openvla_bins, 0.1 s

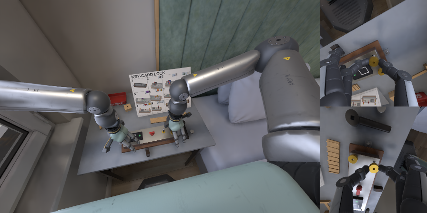R 72 144 614, 1 64 77, 49 67 -56, 19, tips 0 -19 144, 23 77 146, 0 18 146, -23 77 145. L -199 189 577, 0 64 77, -95 -25 21, 19, tips 0 19 144, 23 -78 145, 0 -17 146, -23 -78 145. Base. Camera 657, 0 -64 -77

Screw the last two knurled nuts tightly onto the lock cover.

128 130 130 128 128 128 9 128 128 128 128 128 128 128 128 128 128 128 128 128 130 130 128 128 128 8 128 128 128 128 128 128 128 128 128 128 128 128 128 128 128
